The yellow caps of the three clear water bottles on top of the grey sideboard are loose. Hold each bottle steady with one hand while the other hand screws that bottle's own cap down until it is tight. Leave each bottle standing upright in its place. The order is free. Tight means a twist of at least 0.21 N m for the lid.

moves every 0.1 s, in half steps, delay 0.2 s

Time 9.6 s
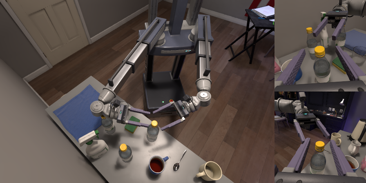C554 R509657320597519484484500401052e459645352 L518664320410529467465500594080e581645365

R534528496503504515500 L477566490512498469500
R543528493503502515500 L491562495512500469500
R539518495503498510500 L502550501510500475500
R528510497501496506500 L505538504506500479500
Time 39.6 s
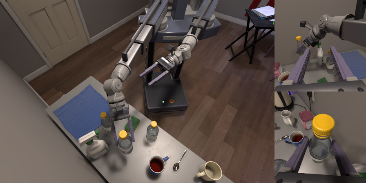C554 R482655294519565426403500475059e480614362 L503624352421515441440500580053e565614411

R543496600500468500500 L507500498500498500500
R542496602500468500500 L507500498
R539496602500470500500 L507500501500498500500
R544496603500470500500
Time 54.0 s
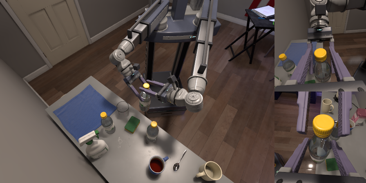C554 R507655351558565450435500424059e483614405 L502635356427533560563500577046e557614342

L501498496499458502500
L501498496500458500500
L501498496500458500500
L501498496500458500500
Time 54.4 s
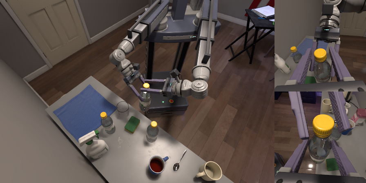C554 R507655351558565450435500424059e483614405 L502635355413533536538500593046e565614356

L501496496500458500500
L501496496499458502500
L501496496499460502500
L501498496500458500500
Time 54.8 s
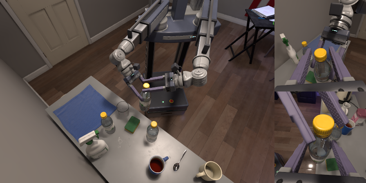C554 R507655352558565450435500424059e483614405 L502635353406533505505500600046e569614372

L502498497500458500500
L502498497500458500500
L504498495500458500500
L505498494500458500500
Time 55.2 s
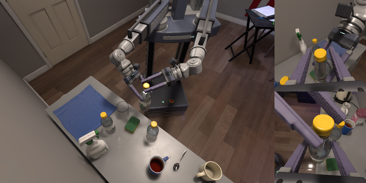C554 R507655352558565450435500424059e483614405 L502635352408533477476500597046e569614388

L505498497500458500500
L505498497498458499500
L505498497498458499500
L505498497500460500500
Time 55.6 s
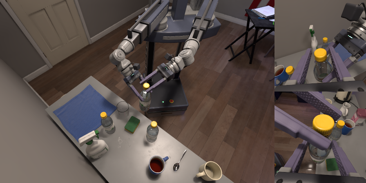C554 R507655352558565450435500424059e483614405 L502635351419533451448500586046e565614402

L507496498499464502500
L506496499499468502500
L504496498499480502500
L503498500
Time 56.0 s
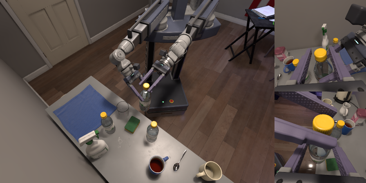C554 R507655352558565450435500424059e483614405 L503635350435533431427500569046e558614413

L503500500500498500500
L502500501500498500482
L502498501
hold
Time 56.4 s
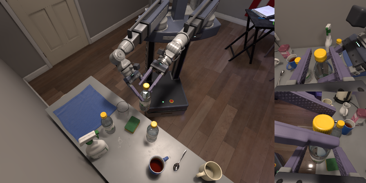C554 R507655352558565450435500424059e483614405 L503635350440533427423500564046e555614416

hold
hold
hold
L504498501500502500494
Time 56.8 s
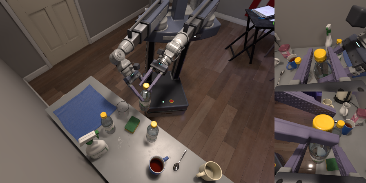C554 R507655352558565450435500424059e483614405 L503635350440533427423500563033e555614416

L502500501500512500500
L500500503500524500500
L499500504500532500500
L499498504500538500500
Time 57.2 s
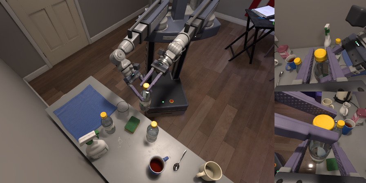C554 R507655352558565450435500424059e483614405 L503635350436533430426500568031e556614415

L498498506500542500500
L498498506500542500500
L498498509500542500500
L499498507500542500500
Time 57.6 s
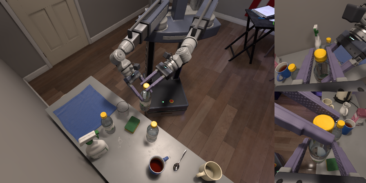C554 R507655351558565450435500424059e483614405 L502635351422533447444500583031e563614406

L501498508500542500500
L501498508500542500500
L501498508502540501500
L502498507502540501500
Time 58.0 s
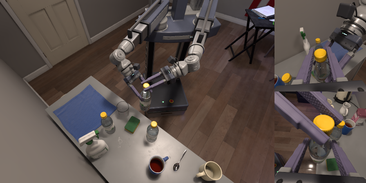C554 R507655352558564450435500424059e483614405 L501635352409533476475500597031e568614392

L502498507500542500500
L504498508500542500500
L504498508502542501500
L504498508502540501500
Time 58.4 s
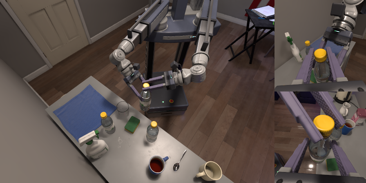C554 R507655352558564450434501424059e483614405 L501635353406533504504501600031e569614377

L504498508502542501500
L507498508500542500500
R502498501 L507498508500542500500
L507498508501542498500
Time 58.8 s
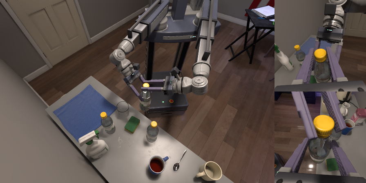C554 R507655352558564450434501425059e483614405 L501635354409533527529501596031e566614361

L507498508501544498500
L507498508500544500500
L508498506500538500500
L505496507500524500500
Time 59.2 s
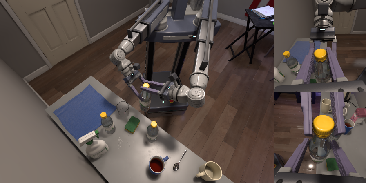C554 R507655351557564449434500425059e483614405 L502635355421533552555500583031e560614347

hold
L502496504500504500500
hold
L502498504500504500515
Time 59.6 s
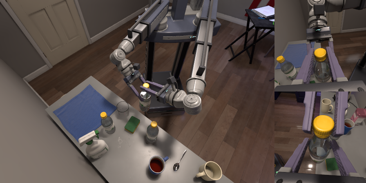C554 R507655352557564449434500425059e483614406 L503635356431533564568500573031e555614339

hold
hold
hold
hold
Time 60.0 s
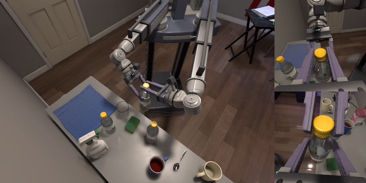C554 R507655352557565449434500425059e483614406 L503635356431533565568500573031e555614339

hold
L503496500
L502480501506500505500
R500496500 L500462503513498513500
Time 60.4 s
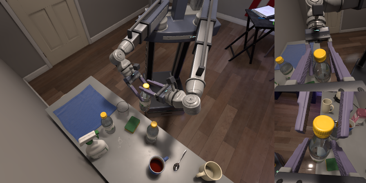C554 R507655351558565450435500424059e483614405 L503635356432533565569500572046e554614339

R490496474500508500500 L500456503513494516500
R476496443500518500500 L502462504512490514500
R463496415500526500500 L500472503508486509500
R453496402500530500500 L502482501505484507500
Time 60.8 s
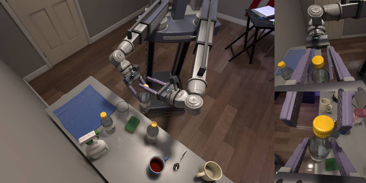C554 R506655348556565448432500427059e483614404 L502629356428523566567500574046e556614339

R451496395500532500500 L503488500502482504500
R452496396500532500500 L503492500502480501500
R456494394499534502500 L502492497502480501500
R456494394499534502500 L502490497500480503500
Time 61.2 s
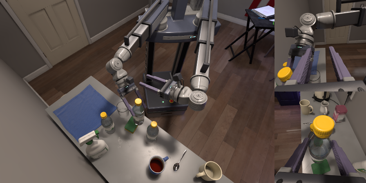C554 R496655327544565438418501443059e480614391 L502626356420518557558500581046e560614343

R456496391500534500500 L504490495500478503500
R455496393500534500500 L505492497500478503500
R459494409500530500500 L507492495502480501500
R467494428500526500500 L505494497502484501500
